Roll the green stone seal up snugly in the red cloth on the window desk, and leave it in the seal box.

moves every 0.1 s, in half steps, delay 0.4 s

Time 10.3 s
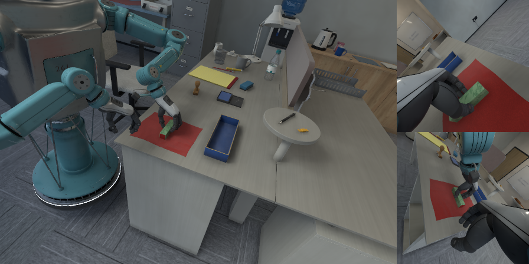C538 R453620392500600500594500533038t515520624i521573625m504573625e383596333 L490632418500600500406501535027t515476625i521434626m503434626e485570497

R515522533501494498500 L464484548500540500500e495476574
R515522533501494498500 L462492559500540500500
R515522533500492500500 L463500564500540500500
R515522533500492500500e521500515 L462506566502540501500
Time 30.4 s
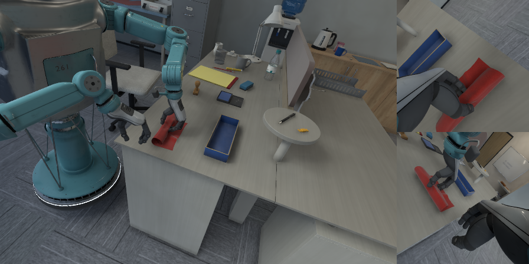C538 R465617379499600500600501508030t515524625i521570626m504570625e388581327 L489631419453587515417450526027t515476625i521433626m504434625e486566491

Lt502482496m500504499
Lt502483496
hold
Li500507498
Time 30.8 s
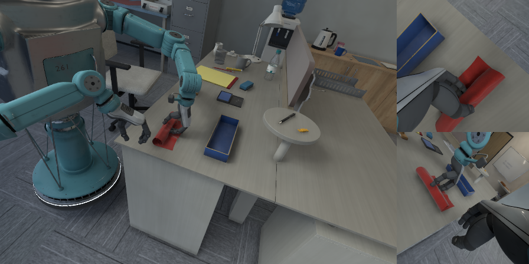C538 R465617379499600500600501508030t515524625i521570626m504570625e388581327 L491632418432570521433429521027t515477625i521435625m504436625e484569482

L500500500498500492500t501487497i500505499m500501499
L504496500495500481500t501495499i500497500m500495500
L508494498493500470500t501503499i500491500m500490500
L513496498489500463500t501506500i500490500m500490500e510478534
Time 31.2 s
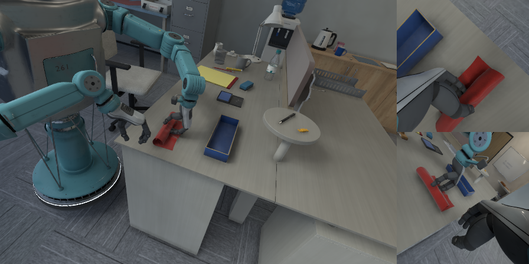C538 R465617379499600500600501508030t515524625i521570626m504570625e388581327 L492632418430568522435427521027t515477625i521435625m504436625e484569481

L509494496487500459500t500507500i501491500m500493500
L505488499487500459500t500504500i500496500
L495486501488500462500i500499500
L484488507488500462500
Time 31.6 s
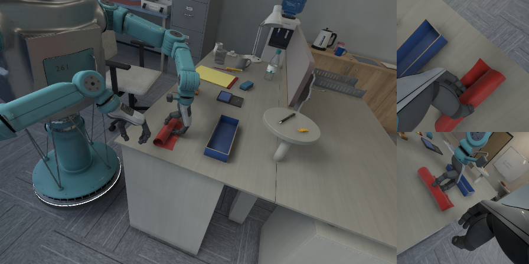C538 R465618379499600500600501508030t515524625i521570626m504570625e388581327 L494632418444581518423441524037t515479624i521427625m504427625e485567486

L485492505492500472500
L492496502
hold
hold
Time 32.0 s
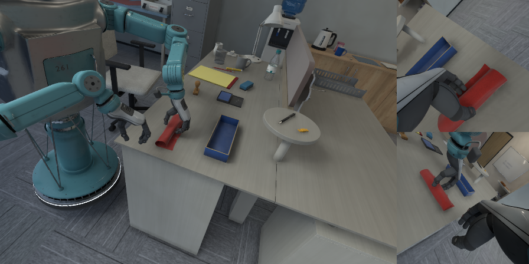C538 R465617379499600500600501508030t515524625i521570626m504570625e388581327 L494630417466593511411464528044t515483624i521423625m504424625e486564491

hold
L497506501495498485500t500496500i500504500m500504500
L493512503491498469500t500490500i500510500m500510500
L482514506488498462500t500498500i500504500m500503500
L474510508488500462500t500492499i500505499m500502499
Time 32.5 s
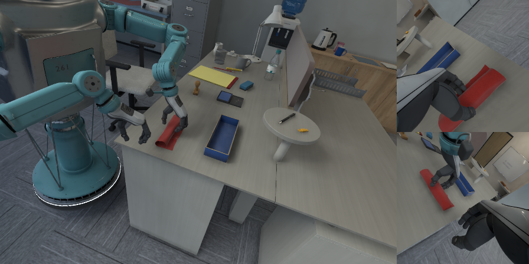C538 R465617379499600500600501508030t515524625i521570626m504570625e388581327 L493629418475596508408474529044t515483624i521423625m504424625e486563494

L466508510489500463500t500499500i500503500m500503500e497516493
L462508509490500466500t500497500i500505500m500505500e497516486
L467504508494500480500t500497500
L477502507499500495500i500505500m500504500
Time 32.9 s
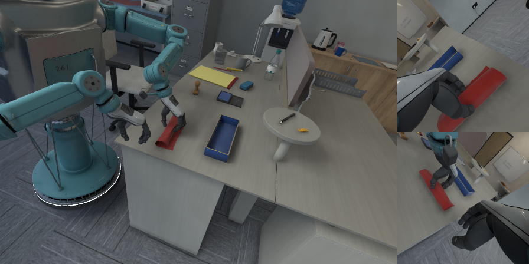C538 R465617379499600500600501508030t515524625i521570626m504570625e388581327 L492631418492600503405492529031t515476624i521430626m504430625e486565495

L491500504505500515500t500498499i500503499m500502499
L505498499510500530500t501487497i500510497m500506498
L514498497512500535500t502478494i499516495m500509497
L516496496511500537500t502474492i499517495m500509497
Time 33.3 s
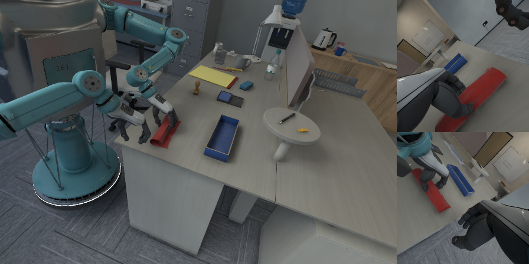C538 R465617379499600500600501508030t515524625i521570626m504570625e388581327 L486632420515599495405515529028t515475624i521431626m504432626e485569493

L515496495511500537500
L515498495511500537500t502475492e502484497
L515500495511500537500t502476493i500515496m501506498
L515500495511500537500t502477493
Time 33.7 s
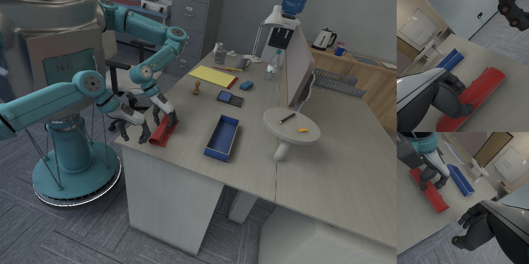C538 R465617379499600500600501508030t515524625i521570626m504570625e388581327 L485632420498600501404498529027t515476624i521433625m504434625e486567495

L515502495511500537500t502478494i500514496
L515506495511500537500t501479494
L512506496511500537500i499513496
L514508497511500537500t501480495i499512497m500505499
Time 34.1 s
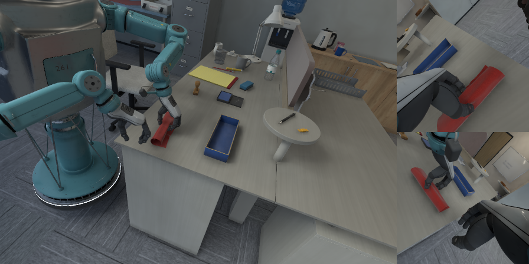C538 R465617379499600500600501508030t515524625i521570626m504570625e388581327 L487632420472596509408471527026t515476624i521434625m504435625e486564494

L515510495512500535500t501481495
L514510497511500532500
L507508497505500522500
L503506499502500508500t501482496i500511497
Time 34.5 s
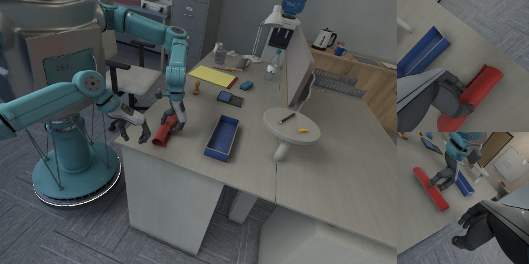C538 R465617379499600500600501508030t515524625i521570626m504570625e388581327 L490632419448584516420445524026t516476624i521434625m504435625e486566490

hold
Lt500483496
Li499510497
Lt500483496i499509497m500503499
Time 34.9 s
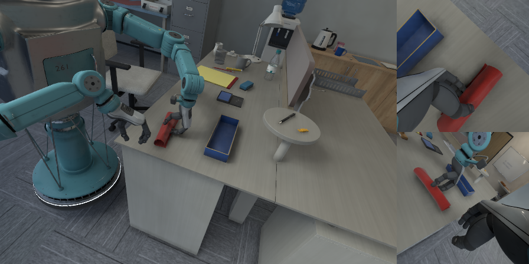C538 R465617379499600500600501508030t515524625i521570626m504570625e388581327 L492632418430569521434427520026t516476625i521434626m504435625e484569481

L500502500498500492500t500486497i499506498m500501499
L505498499495500481500t500495498i500498499m500495500
L510494499493500470500t499504500i500491500m500490501e510480530
L513494498489500463500t499507500i500490500m500490501e510476534
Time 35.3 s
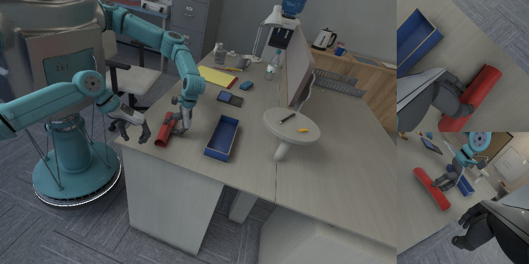C538 R465617379499600500600501508030t515524625i521570626m504570625e388581327 L492632418430568521434427520026t516477625i521435626m504436625e484569481

L508492498488500462500t499508500i500492500m500493500
L504490498486500461500t500504500i500497500
L495488501489500461500
L485488505489500461500
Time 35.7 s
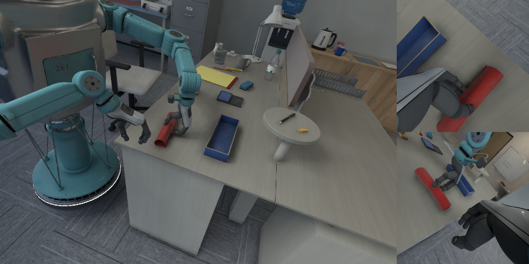C538 R465618379499600500600501508030t515524625i521570626m504570625e388581327 L493632418439577519427436522030t516476624i521430625m504431625e485567484

L485492505490500473500
L491496504496500488500
hold
L500500500
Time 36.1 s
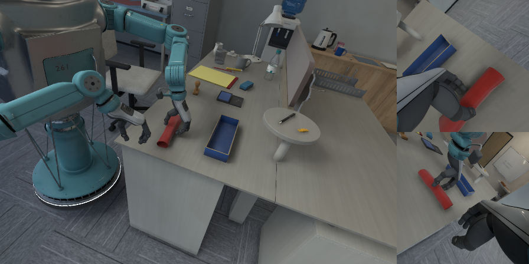C538 R465617379499600500600501508030t515524625i521570626m504570625e388581327 L494630417466593511411465527045t515483624i521423625m504424625e486563492

hold
L500500500501500498500t500495500i500504500m500504500
L500502500498498492500t500489500i500509500m500509500
L500504500495496485500t500494500i500506500m500505500
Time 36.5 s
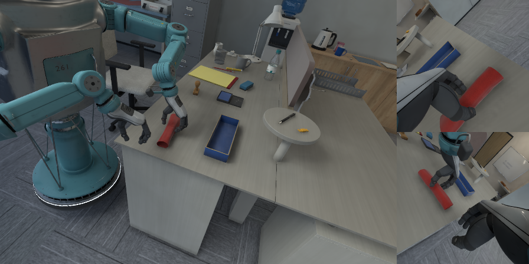C538 R465618379499600500600501508030t515524625i521570626m504570625e388581327 L493630418475596508408474528045t515483624i521423625m504424625e486562494

L500506500495494481500t501491498i500505499
L495508501495494478500t500498500i500503500m500502500
L484508504493496470500t500497500i500504500m500505500e500506496
L473512510491500464500t500502500
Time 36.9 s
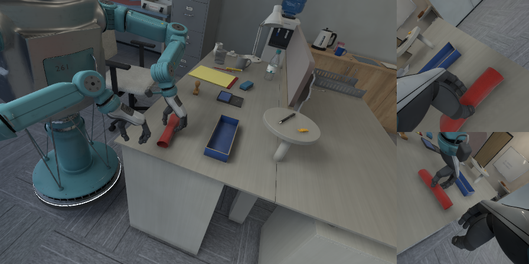C538 R465617379499600500600501508030t515524625i521570626m504570625e388581327 L493630418478597506407478528032t515477625i521429625m504430625e486563494

L463512511491500464500t500495499m500502499
L459512510493500470500t501484496i500511497m500505498
L463510508496500484500t502475493i500517495m500508497
L474508508500500500500t503473491i499519494m501510497
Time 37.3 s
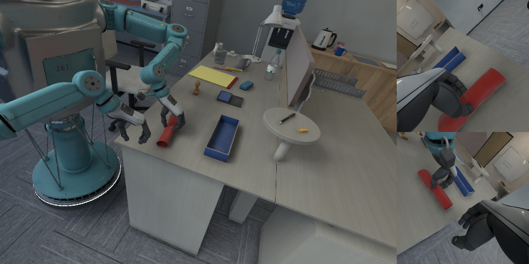C538 R465618379499600500600501508030t515524625i521570626m504570625e388581327 L491631418501600500403501525029t515475624i521431626m504432626e486564493

L491508504506500518500
L504506500511500532500t502475492e503482511
L513504498512502538500m500509497
L513502498511502539500i500518495m500509497
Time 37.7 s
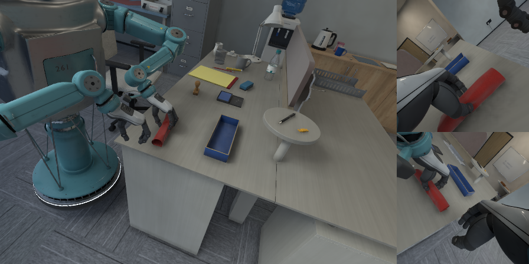C538 R465617379499600500600501508030t515524625i521570626m504570625e388581327 L485631420514599496404515525027t515473624i521431626m504432625e486568491

L513502498509500538500t502476492i500517495
L514504497509500538500t502476493i500516496
L514506497511500539500t502477493i499515496
L514508497511500539500t502478493m500507498
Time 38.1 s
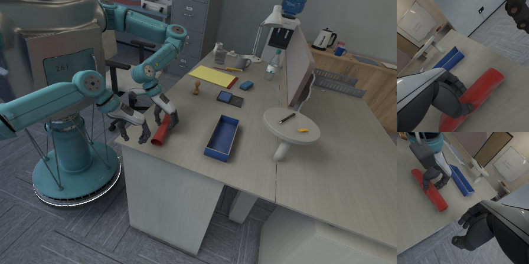C538 R465617379499600500600501508030t515524625i521570626m504570625e388581327 L486631420494600502403494525027t515474624i521432625m504433625e486565493

L511510497509500538500i499513496
L511510497509500538500t502479494i500513497
L511512497508500540500t502478494e497508470
L511514497510500541500
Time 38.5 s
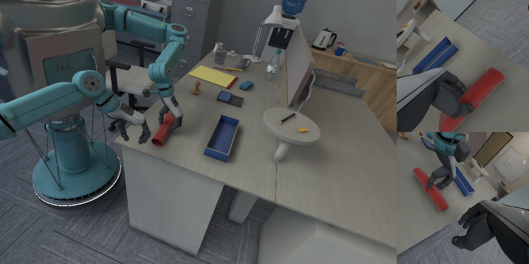C538 R465617379499600500600501508030t515524625i521570626m504570625e388581327 L488631419468594509409467523027t515475625i521433625m504434625e486563493

L511516497511500539500
L509516496510502534500t502478494i499511497
L504512498504502521500m500504499
Lt502478494i499510497
